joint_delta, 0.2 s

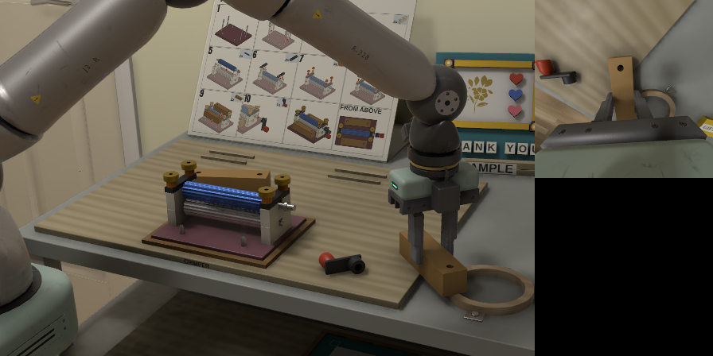R joints 59 46 8 82 -7 53 86, 394 -491 44, 0 0 -100, 70 -71 0, 34. Torso joints 469. Camera -659 -831 611, 81 45 -38, 47 -88 -5

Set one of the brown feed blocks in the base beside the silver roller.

R500480501506504511496494
